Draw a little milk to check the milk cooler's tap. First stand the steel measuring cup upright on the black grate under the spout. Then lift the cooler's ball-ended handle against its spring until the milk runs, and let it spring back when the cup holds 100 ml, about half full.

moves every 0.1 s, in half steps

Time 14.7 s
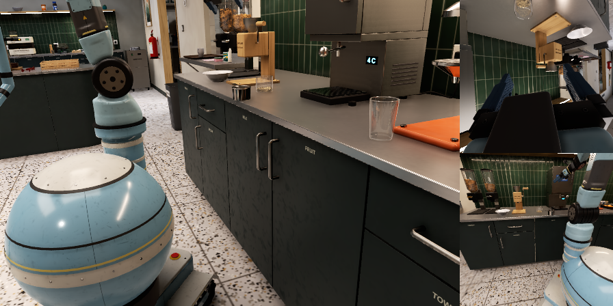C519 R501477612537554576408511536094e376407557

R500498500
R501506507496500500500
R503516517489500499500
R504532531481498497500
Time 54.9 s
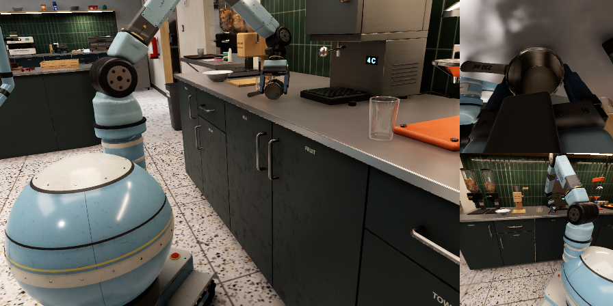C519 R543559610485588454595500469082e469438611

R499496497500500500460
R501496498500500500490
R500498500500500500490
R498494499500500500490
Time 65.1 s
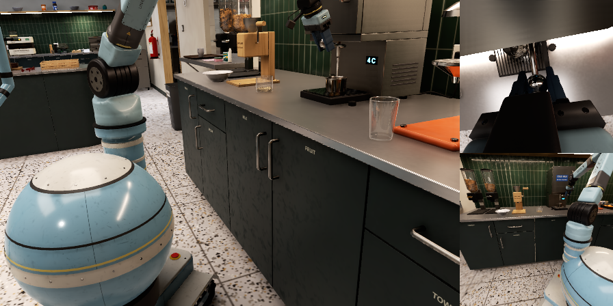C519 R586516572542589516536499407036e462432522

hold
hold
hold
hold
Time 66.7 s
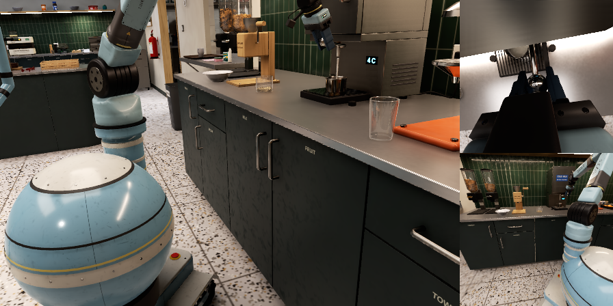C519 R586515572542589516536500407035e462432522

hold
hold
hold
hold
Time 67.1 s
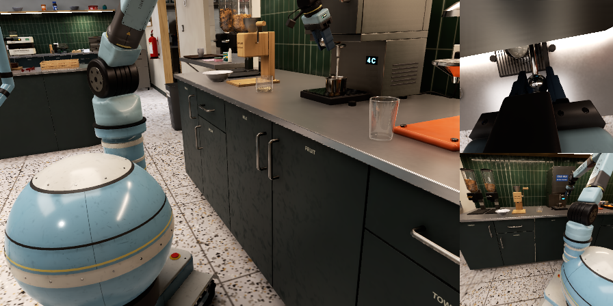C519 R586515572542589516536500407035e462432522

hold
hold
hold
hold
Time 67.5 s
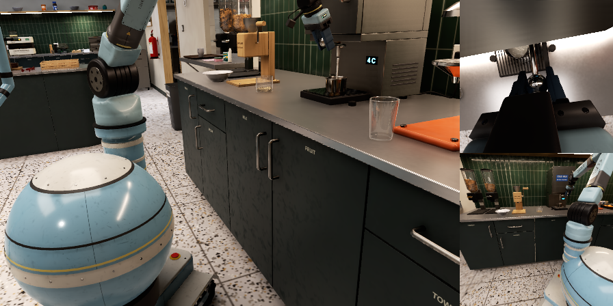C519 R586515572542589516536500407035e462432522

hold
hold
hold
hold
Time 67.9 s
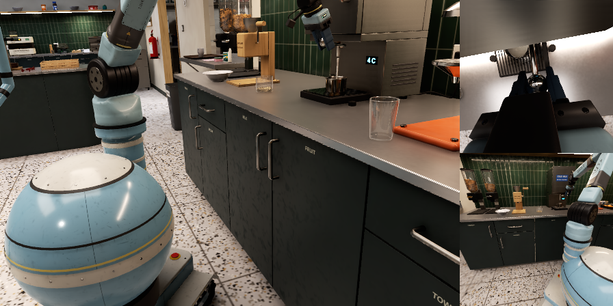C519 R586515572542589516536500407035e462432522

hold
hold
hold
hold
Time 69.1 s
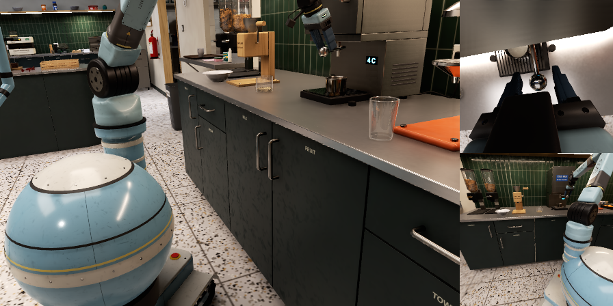C519 R586515572542589516536500407056e462432522

hold
R498496499500500500538
R487488496
R470478487
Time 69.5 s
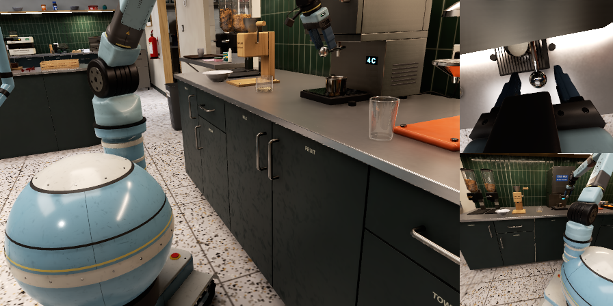C519 R585514572542589516537499407063e461431522

R448462479
R433450473
R423446470
R427448472e414464497
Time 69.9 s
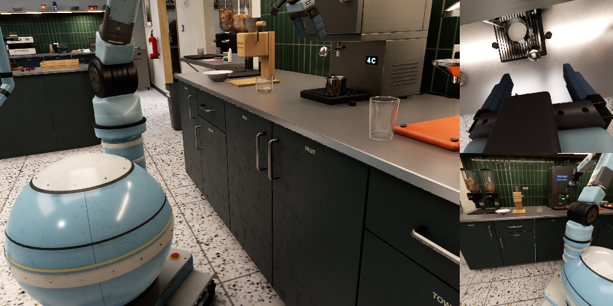C519 R569504565543589516536499407094e445423522

R441458479e432474497
R461472485
R479484492
hold
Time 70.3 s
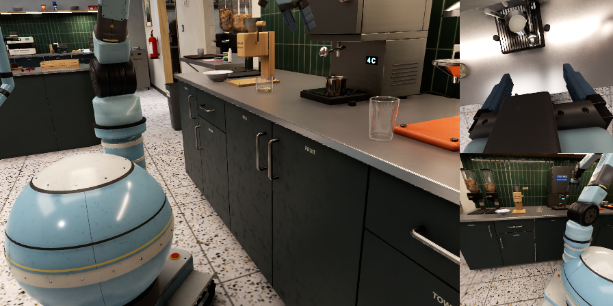C519 R562499563543589516536499407094e434418522

hold
hold
hold
hold
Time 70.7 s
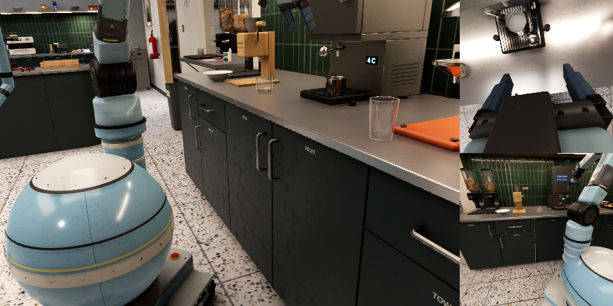C519 R562499563542589516536499407094e434418522

hold
hold
hold
hold
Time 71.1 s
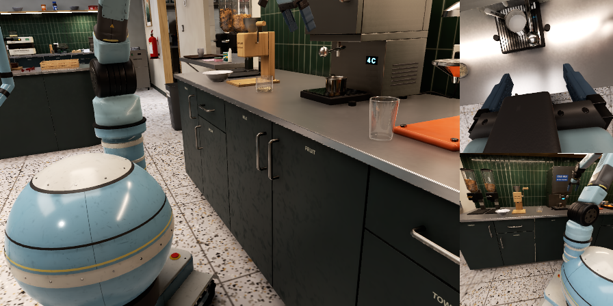C519 R562499563542589516536499407094e434418522

hold
hold
hold
hold
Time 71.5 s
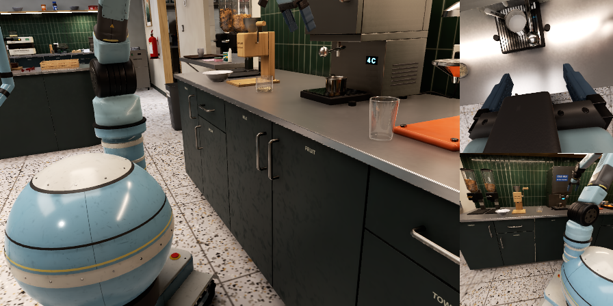C519 R562499563542589516536499407094e434418522

hold
hold
hold
hold
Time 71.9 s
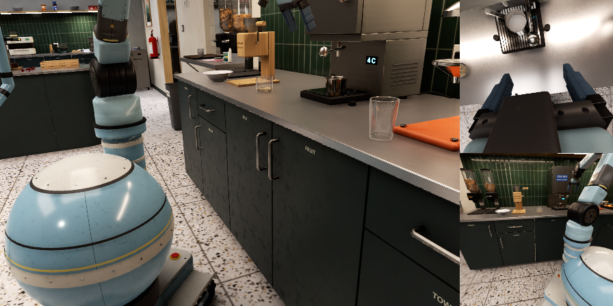C519 R562499563542589516536499407094e434418522

done
